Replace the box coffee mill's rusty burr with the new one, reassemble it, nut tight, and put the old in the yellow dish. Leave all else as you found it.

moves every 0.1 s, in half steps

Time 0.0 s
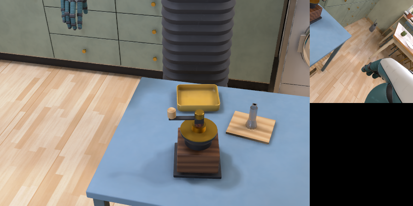C538 R430656568500600500492500400096t515488623i521606624m504606625r487607622l472604602e413606671

R503498499
hold
Ri501500500r500489501l500498501
Ri502500500m501500500r500458494l502476507
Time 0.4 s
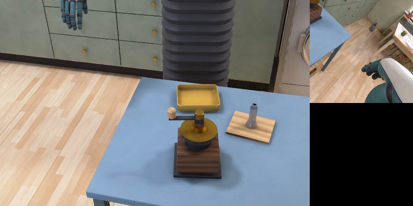C538 R430656568500600500492500400096t515488623i522605624m504606625r487599622l472602604e413606671

Ri502500500m502500500r502437467l506446496
Rm502500500r503451448l507440468
Rl505463455
Rl501490466
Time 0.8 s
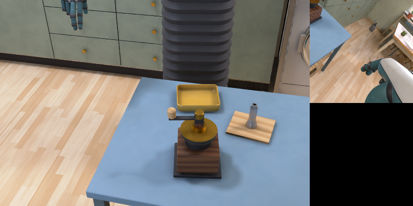C538 R430656568500600500492500400096t515488623i523606624m506606625r490540572l479538570e413606671

Rl500500486
Rr500500495l500501494
B501501504
B504503513
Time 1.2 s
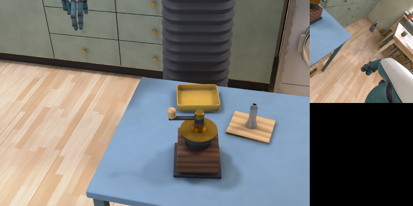C538 R431656567500600500493500400096t515488623i523606624m506606625r490540567l479539560e413606670

B509506526
B513509539
B517512550
B520515560
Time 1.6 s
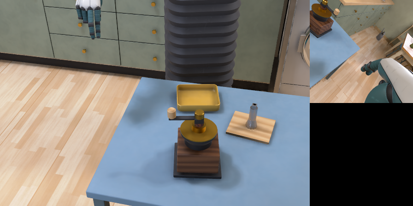C538 R448656548500600500505500400096t515488623i523606624m506606625r490540566l479539560e417606651

B522517567
B524519573
B525520577
B525520577
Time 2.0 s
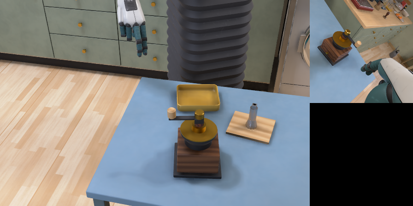C538 R485656520500600500527500404096t515488623i523606624m506606625r490540566l479539560e430606615

B524519575
B522518571
B521516564
B518514556
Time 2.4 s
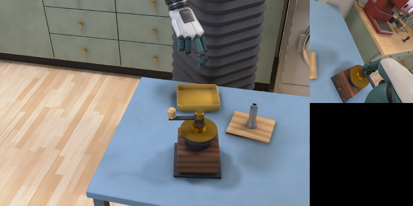C538 R524656501500600500546500411096t515488623i523606624m506606625r490540566l479539560e452606583

B515511546
B511508534
B507505521
R499496504
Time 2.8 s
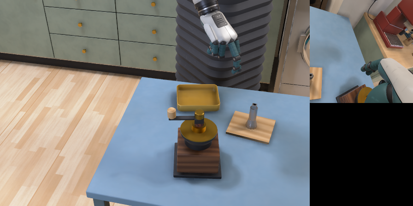C538 R542657496500600500554501416096t515488623i523606624m506606625r490540566l479539560e465606569

hold
hold
hold
hold
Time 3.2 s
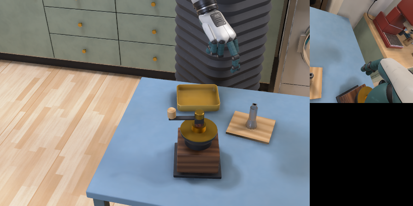C538 R541656497500600500554500416096t515488623i523606624m506606625r490540566l479539560e465607569

hold
R499496491501508498500t500506501i500491501m500493500e503522503
R490496481501516496500t500512501i500485501m500488500e508546507
R479496470505528491500t500514501i500487500m500488500
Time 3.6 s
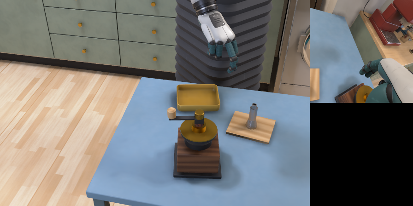C538 R539656494502600501548500412083t515497624i523593625m506597625r490540566l479539560e466611569

R472500461511540487500t500513500i501489500m500488500
R466504450515552482500t500512500i501488500m500488500
R464512443521560478500t500513500i500487500m500488500
R462518442525564480500t500513500i500489500m500488500
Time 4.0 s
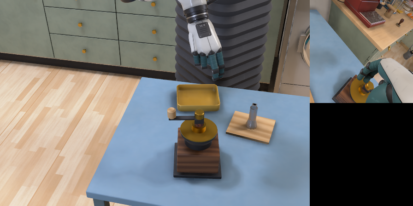C538 R532658484517598510514507401052t515513624i524578625m506582625r490540566l479539560e472626568

R466522444526566482500t500510500i500495500m500490500
R467522446524566488500t500502500i500497500m500495500
R469518447522568494500t500502500m500497500
R470512450519570501500t501508498i499494499m500495498r500501499l500500499
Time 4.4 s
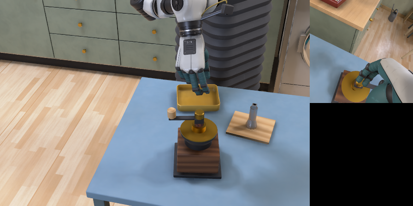C538 R526662473532594515470524408040t515519624i524574625m506574625r490540566l479539560e489640562

R471504452515574510500t500502500i500499500m500499500r500501500
R475494460512576518500t501511498i500495499m500494499r500500499
R478486468510578523500t499497501i500502501m500501501r500500501
R487484478506578528500l501500501
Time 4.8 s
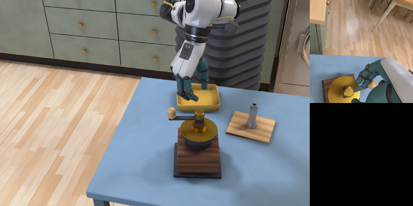C538 R521662465527596508426526438032t515525624i523571625m506571625r490540566l478539559e512642552

R492490486504576529500
R501504492503570531500i500501500
R504520495501564530500t500499500m500501500
R509532499501552526500
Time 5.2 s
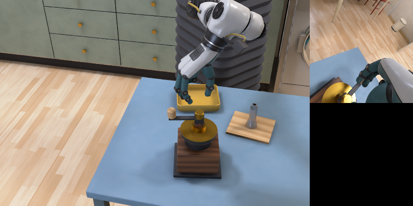C538 R521664463510599501403510478038t515521624i523573626m506573625r490540567l479539560e532637546

R507536503500540522500r500500499
R507528505500526517500
R505516504499516513500
R503504503500508506500
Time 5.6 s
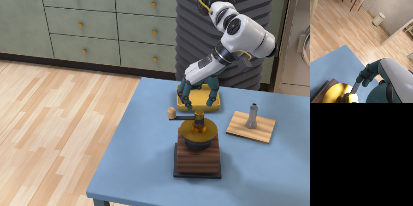C538 R522670463500600500400500495038t515520624i523573626m506573625r490540566l479539560e541633544

hold
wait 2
R501496503
R500498504497502501500
R503504510497510501500
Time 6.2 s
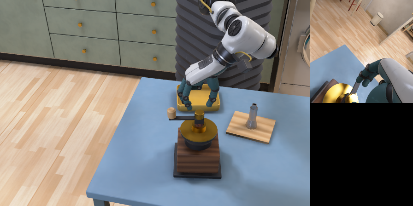C538 R522670462500600500400500496038t515520624i523573626m506573625r490540566l479539560e541632544

R505514515500516500500
R505526515500518500500
R503534514500516500500
R502532511
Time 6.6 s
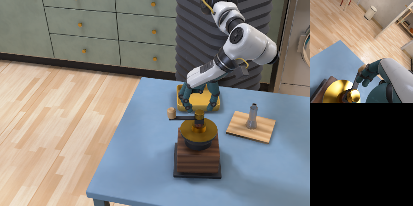C538 R523675465500600500400500507038t515520624i523573626m506573625r490540566l479539560e543631544

R500524506t500505500i500494500m500495500
R500516504
R500508504498500499500t500505500i500494500m500495500
Rt500504500i500494500m500495500
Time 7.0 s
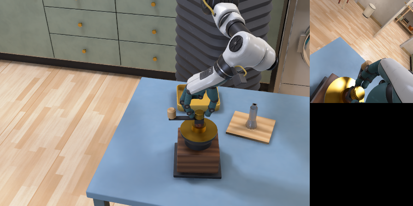C538 R523680465500600500400500509028t515525624i523567626m506568625r490540566l479539560e543631544

R499498504t500504500i500494500m500495500
Rt500504500i500494500m500495500
Rt500500499i500498500m500495500
R500496504t500501500i500497499m500499500
Rt501508498i500495498m500498498l500500499
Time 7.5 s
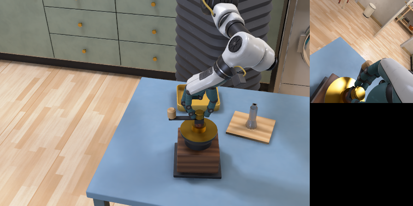C538 R523680465500600499400500509021t515526625i524562626m506563626r490540566l479539560e543632544

Rt501515497i499493498m500495498r500500497l500500497
Rt502518495i498491497m500493497
Rr500500497l501500497
Rm500492497r500500497l501501497
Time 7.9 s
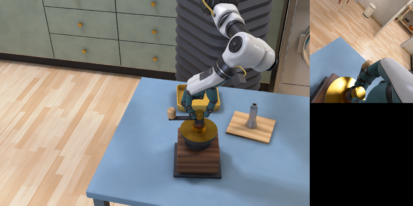C538 R523680465500600499400500509018t515529624i524561626m506563625r490540563l479539556e543632544

hold
R501492509i499491497r500500497l500500498
R501490509r500500497l500500498
hold
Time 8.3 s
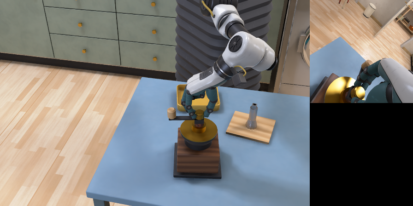C538 R523680465500600499400500509018t516529624i525561626m507563625r491540559l479540553e543633545

Rt500516495r499501498l500501498
hold
hold
R500492506500492500500t500520494i497489496m499491496r500501499l500501499
R500492506500484500500t502530488i496484494m499486493
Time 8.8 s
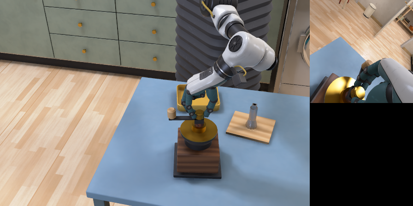C538 R523680465500600499400500507018t516529624i524561626m507563625r490541557l479541552e543634545

R501492509500480500500t503534486i496481493m499484492r500501499
R501492509500480500500t502534485r500501499
R499490508500480500500i497480492
R499492508499480502500r500501499
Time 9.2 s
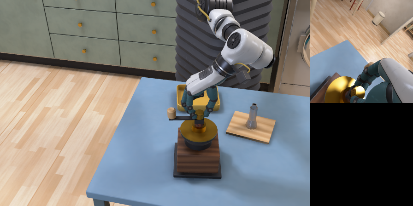C538 R523680465500600499400500493017t519530624i524562626m506562625r490542556l478542551e540639548

R499492508499482502500
R500492506500486500500t497533486
R500492506502488501500
R500492506502488501500
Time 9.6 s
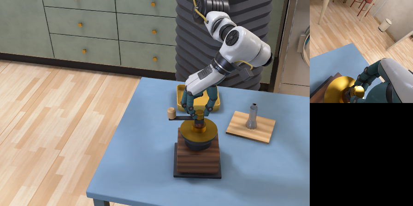C538 R523680465500600499401500483017t519530624i524562626m506561625r490543556l478542551e538643550

R500492506500486500500
R500492506500486500500
R500492506500486500500
R500492504500484500500t496533485m499486493
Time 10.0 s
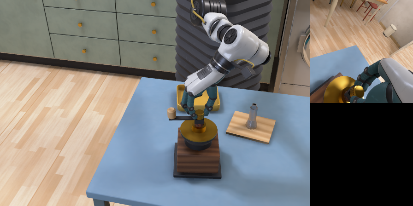C538 R523680466500600500403500475016t519530624i524562626m506561624r490543556l478542551e536645552

R500492504500482500500
R500492504500480500500
R500492504500474500500
R500492504500470500500t494533486m500487494
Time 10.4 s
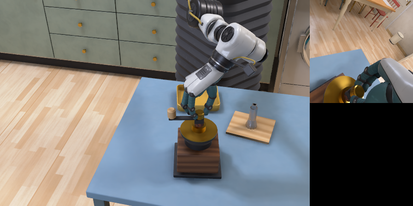C538 R523680466500600500407500462016t520531624i524563626m505560624r490543556l478542551e533648554

R500492504500464500500
R500492504500458500500
R500492504500454500500t492532485i497478491
R500492504498456499500
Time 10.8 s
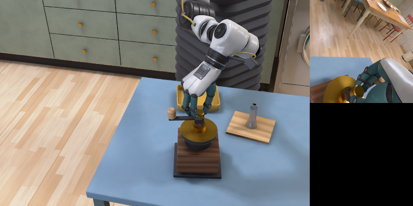C538 R523680466500600500420500440016t519531624i524563626m505560625r490543556l478542551e527652558

R500492504498472499500
hold
Rt502530487i495480492m500483492
hold
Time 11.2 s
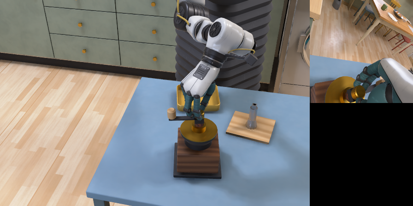C538 R523680465500600499428499430014t508533623i526561626m506563626r490543556l478542551e524654560

Rt507529488
R498492506502486501500t507524491i496484494m500486494
R498492506502462501500t506521493i496486495m500488495
R498492506500432500500t506519494i496487495m499489495
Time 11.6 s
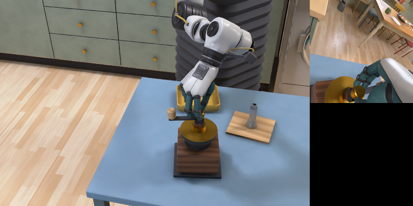C538 R523680465500600500436500423016t510531624i526561626m507563626r490543556l478542551e521654561

R498492506500404500500t504518495i496487496m499490496
R498492506500386500500t503517495i497487496
R500492504500380500500t502516495i497487496m500491496
R500494504500386500500t501515495i497486495
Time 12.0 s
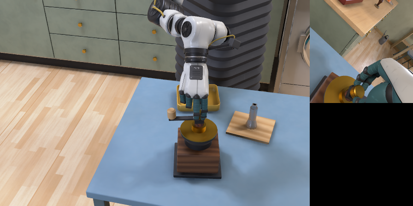C538 R523680465500600500502500400017t513531624i525563626m506563626r490543556l478542551e500651565

R500492504500396500500t501514496m500491496
R502492505498404499500t501513496
R500492504498408499500t502513496
R500492506501410498500i497487496m500492497
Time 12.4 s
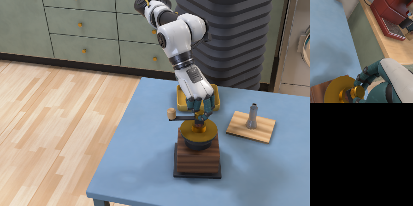C538 R523680465499600499564500423017t513530624i525562626m506563625r490543556l478542551e492642561

R498492506500412500500t503514496
R500494506500416500500
R500494506500426500500t502509498i497492498m500495498
R502492507501444498500t500502499i499498499m500499499
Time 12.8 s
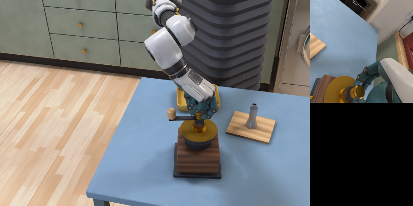C538 R523680465499600499595500468018t514530624i525562626m507563625r490543556l478542551e503634550

R502492507500470500500t499499500i500501500m500502500
R500494506500508500500t499497500i501503500m500504500
R498494506499542502500t500494500i500508499m500507500r500500501l500500501
R498494506500566500500t501491500i500512499m500508500r500498504l500500503
